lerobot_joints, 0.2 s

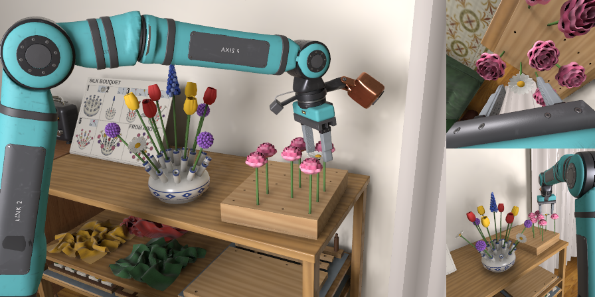R joints -36 11 91 -2 70 0, 656 429 184, 13 5 -99, -60 80 -4, 66. Base. Camera 740 -611 570, -28 90 -34, 96 28 -6
{"j1.pos": -36.5, "j2.pos": 10.7, "j3.pos": 91.4, "j4.pos": -2.2, "j5.pos": 69.9, "j6.pos": 0.3, "grip.pos": 60, "forward.pos": 0.0, "left.pos": 0.0, "turn_left.pos": 0.0}

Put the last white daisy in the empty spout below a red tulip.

{"j1.pos": -36.5, "j2.pos": 10.9, "j3.pos": 92.8, "j4.pos": -2.2, "j5.pos": 68.2, "j6.pos": 0.4, "grip.pos": 60, "forward.pos": 0.0, "left.pos": 0.0, "turn_left.pos": 0.0}
